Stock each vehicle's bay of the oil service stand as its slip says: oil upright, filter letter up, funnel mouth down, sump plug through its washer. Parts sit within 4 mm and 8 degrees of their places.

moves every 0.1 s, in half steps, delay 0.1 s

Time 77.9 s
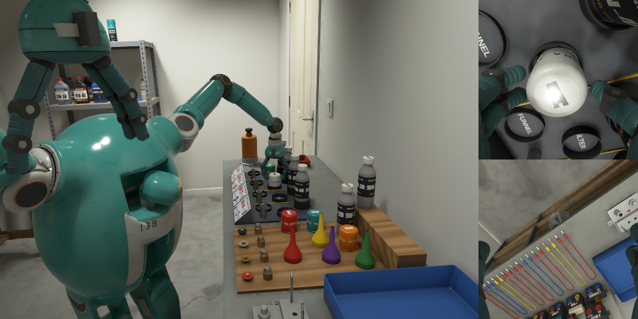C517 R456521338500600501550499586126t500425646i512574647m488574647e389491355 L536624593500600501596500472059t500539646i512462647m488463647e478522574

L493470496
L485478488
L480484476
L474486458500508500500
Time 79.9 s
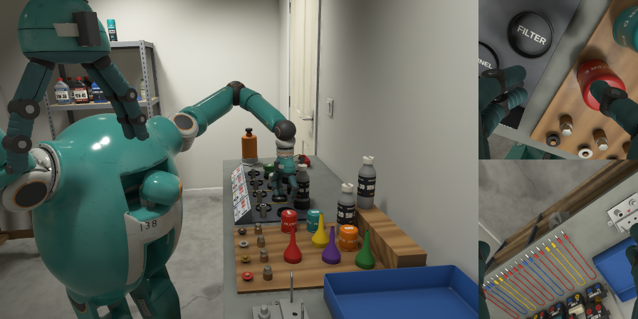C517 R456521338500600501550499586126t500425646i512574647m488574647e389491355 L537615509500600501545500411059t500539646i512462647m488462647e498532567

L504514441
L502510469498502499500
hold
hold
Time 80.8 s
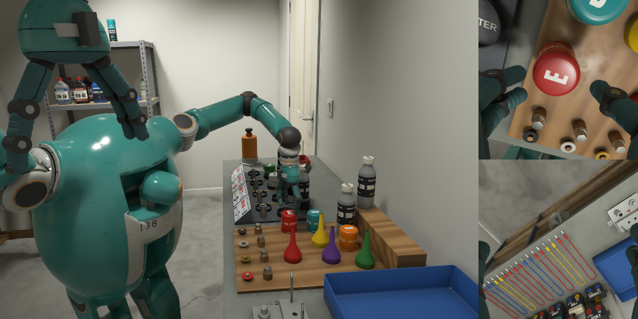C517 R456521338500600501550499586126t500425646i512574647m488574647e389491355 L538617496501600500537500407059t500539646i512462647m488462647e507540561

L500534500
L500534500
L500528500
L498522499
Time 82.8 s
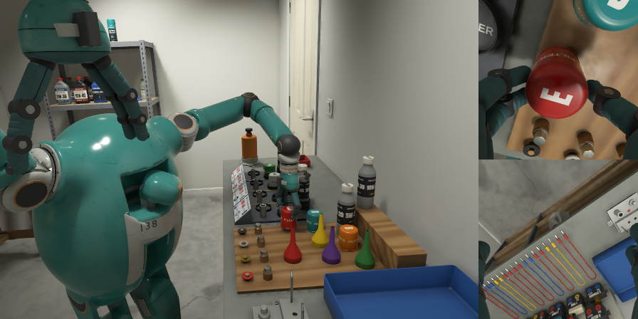C517 R456521338500600501550499586126t500425646i512574647m488574647e389491355 L538623498501600500537500407046t500532645i512468647m488468647e508541561

L499468595499510502500m500511498
L499478603501512502500
L500484606502512501500
L499488603500512500500
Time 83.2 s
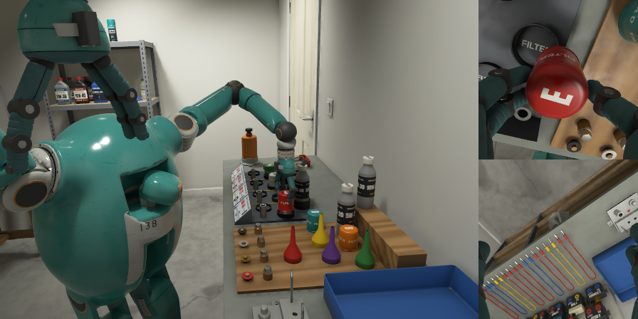C517 R456521338500600501550499586126t500425646i512574647m488574647e389491355 L538616521500600500529500404046t500532645i512468647m488469647e491527570

L498490605500514500500
L498492605502514501500
L498496605502512501500e458478509
L499502603502512501500
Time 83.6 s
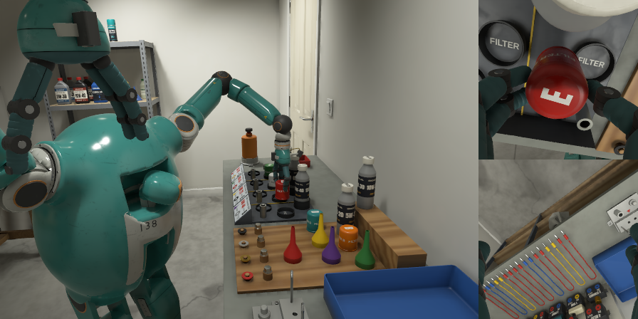C517 R456521338500600501550499586126t500425646i512574647m488574647e389491355 L537615544500600500520500402046t500532645i512468647m488469647e480519572

L499508587500510500500
L499518566
L500518537
L500512515
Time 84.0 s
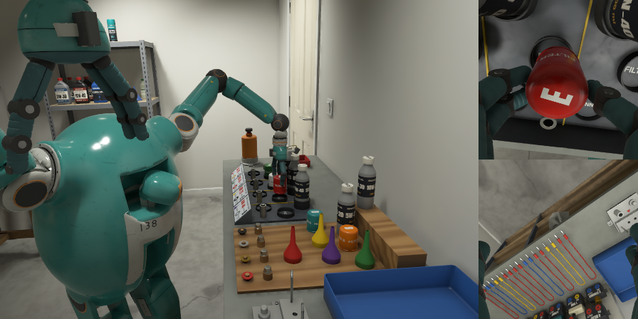C517 R456521338500600501550499586126t500425646i512574647m488574647e389491355 L537618558500600500516500401046t500532645i512468647m488469647e477518573

L499502502
hold
hold
hold
L500514500
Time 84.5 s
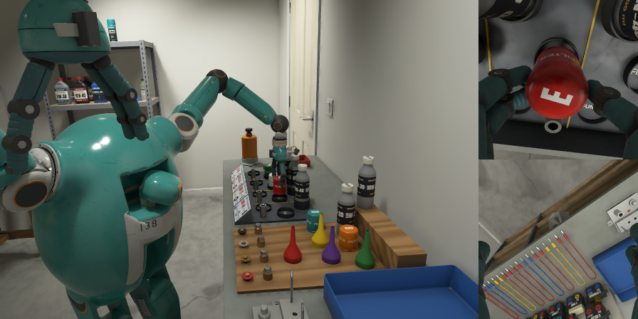C517 R456521338500600501550499586126t500425646i512574647m488574647e389491355 L537618559500600500516500401046t500532645i512468647m488469647e477518573

L498528501502500499500
L498534501
L498532499
L500524500
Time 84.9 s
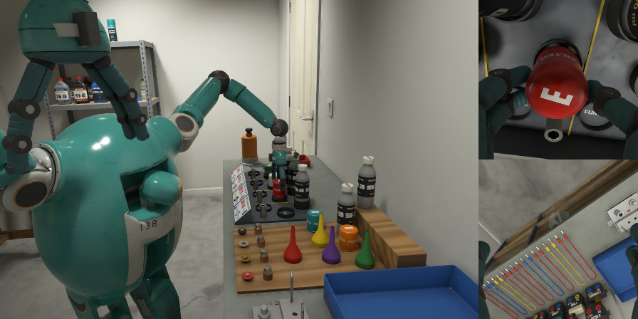C517 R456521338500600501550499586126t500425646i512574647m488574647e389491355 L537624559501600502516501401046t500532645i512468647m488469647e480520573

L500516500
L500508500
hold
hold
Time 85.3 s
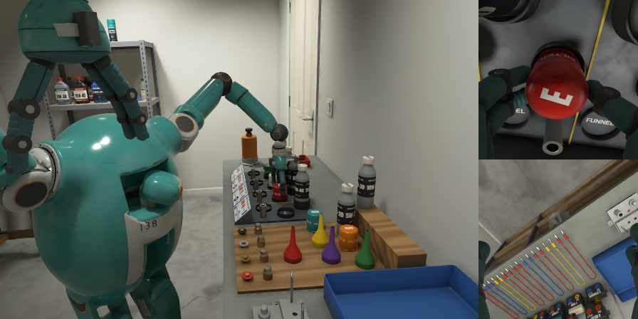C517 R456521338500600501550499586126t500425646i512574647m488574647e389491355 L537627559501600502516501401046t500532645i512468647m488469647e481521573

hold
L500502500t500493499i500506499m500506499
Lt500501500i500501500m500501500
Lt500502500i500499500m500499500
Lt500502500i500497500m500497500
Lt500503500i500496500m500496500
Lt500505500i500495500m500495500
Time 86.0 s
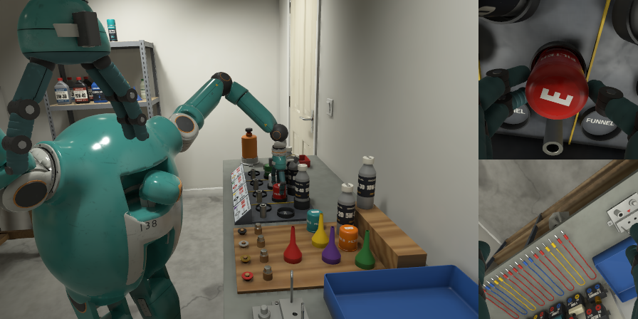C517 R456521338500600501550499586126t500425646i512574647m488574647e389491355 L537627559501600502516501401051t500535645i512466647m488466647e481521573

hold
Li500498500
hold
hold
L500486500
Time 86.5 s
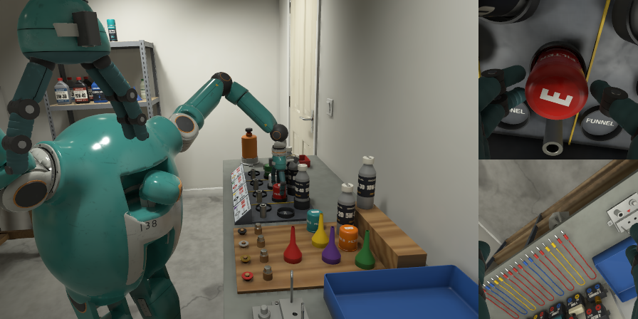C517 R456521338500600501550499586126t500425646i512574647m488574647e389491355 L537627559501600502516501401060t500539645i512462647m488462647e481521573

L501460498
L500448485
L495454464
L491470440500496500500
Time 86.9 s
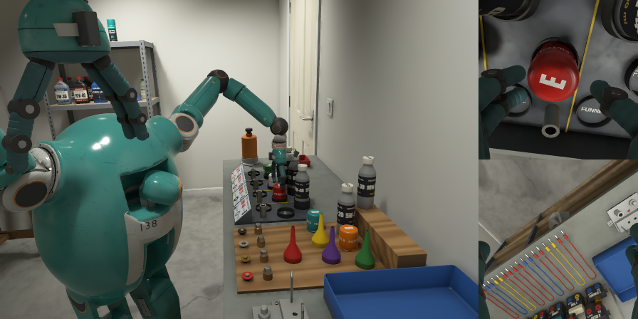C517 R456521338500600501550499586126t500425646i512574647m488574647e389491355 L537619557501600502516501401060t500539645i512462647m488462647e478519573

L493482419500488500500
L497490404498484499500
L502494393498482499500
L509498389498482499500
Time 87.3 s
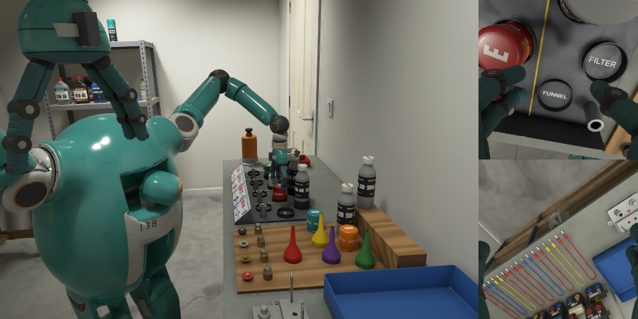C517 R456521338500600501550499586126t500425646i512574647m488574647e389491355 L536615536501600501526501403060t500539645i512462647m488462647e482520572

L520500387499480502500
L534500391499480502500
L545498394498480499500
L554498401498480499500e583562454
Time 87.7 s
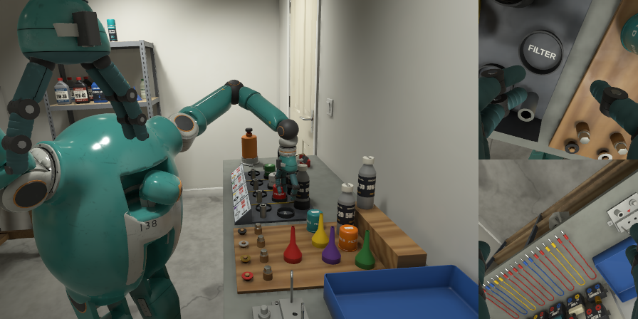C517 R456521338500600501550499586126t500425646i512574647m488574647e389491355 L541615515500600501538501407060t500539645i512462647m488462647e494529569

L562500407500480500500e579556445
L572500412501480498500
L576500417501480498500
L578502418500480500500
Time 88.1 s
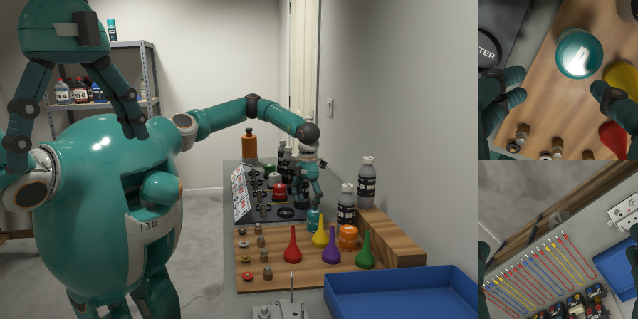C517 R456521338500600501550499586126t500425646i512574647m488574647e389492355 L555615496500600501551501414060t500539645i512462647m488462647e511542557

L580500418498482499500
L576500417499482498500
L571502414501480498500
L557508420501484498500
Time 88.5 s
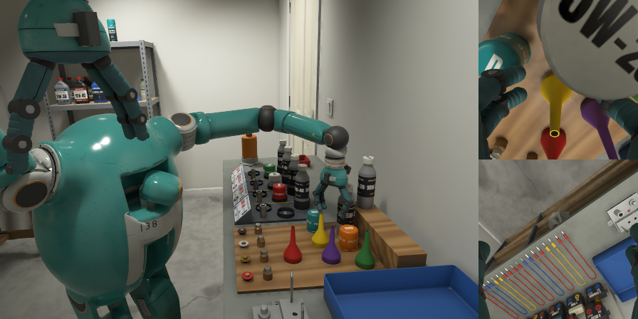C517 R456521338500600501550499586126t500425646i512574647m488574647e389491355 L572615478500600500563500422060t500539645i512462647m488462647e524551538

L540514436
L524514459
hold
L502500499
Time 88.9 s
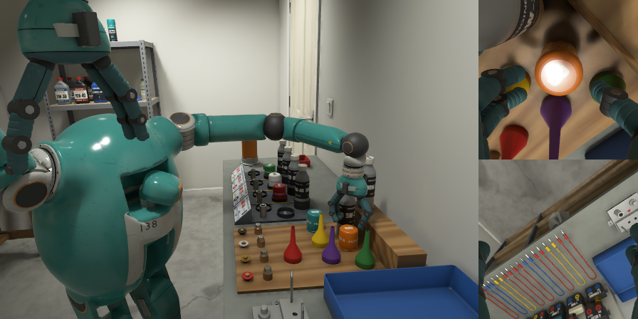C517 R456521338500600501550499586126t500425646i512574647m488574647e389491355 L579617466500600501567501425060t500539645i512462647m488462647e529556521

hold
L500500500500498500500
hold
hold
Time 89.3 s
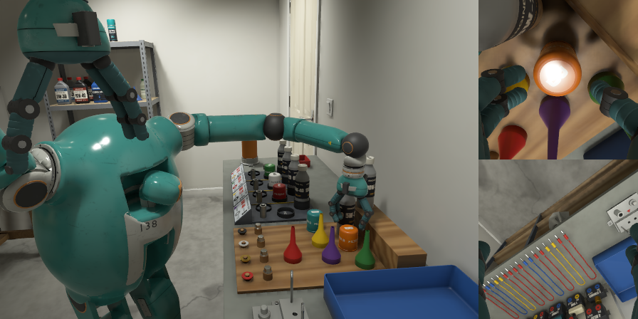C517 R456521338500600501550499586126t500425646i512574647m488574647e389491355 L579617466500600501567500426060t500539645i512462647m488462647e529556521

L500514500
L502528499
L502534501
L500532500
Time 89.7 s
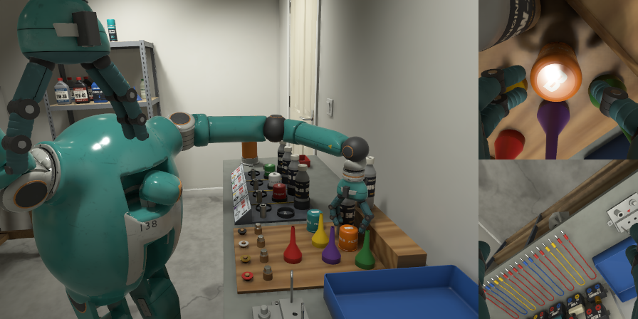C517 R456521338500600501550499586126t500425646i512574647m488574647e389492355 L579622466500600501567500426060t500539645i512462647m488462647e529558520

L499528502
L500522500
L500512500
hold
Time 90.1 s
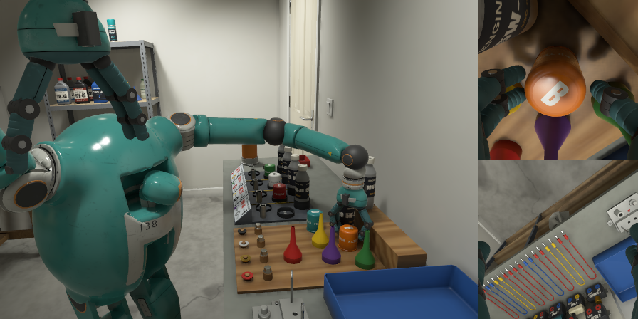C517 R456521338500600501550499586126t500425646i512574647m488574647e389491355 L579626466500600501567500426060t500539645i512462647m488462647e529560520

hold
Lt500496500i500504500m500504500
Lt500495500i500505500m500505500
Lt500495500i500505500m500505500
Lt500495500i500505500m500505500
Lt500495500i500500499m500505500
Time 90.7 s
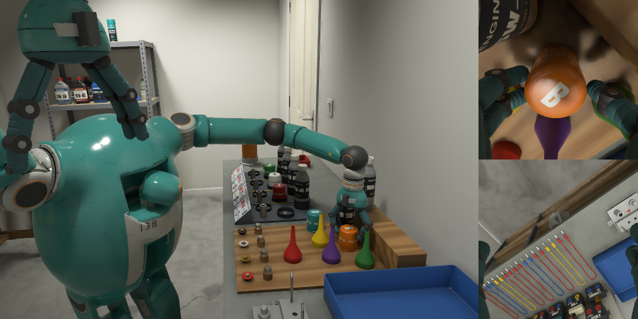C517 R456521338500600501550499586126t500425646i512574647m488574647e389491355 L579626466500600501567500426052t500535645i512466647m488466647e529560520

Lt500499500i500499500m500501500
Lt500496499i500505499m500504499
Lt500491498i500509499m500508498
L500496500t500486497i500512498m500511498
L500474500i500510498
L498448499t500486497i500511498m500511498
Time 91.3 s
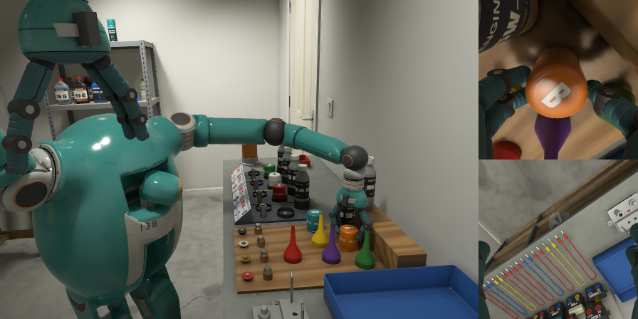C517 R456521338500600501550499586126t500425646i512574647m488574647e389492355 L579626466500600501567500426046t500532645i512468647m488469647e529559520

L493420502
L488404507
L477398515500504500500
L465408524500508500500
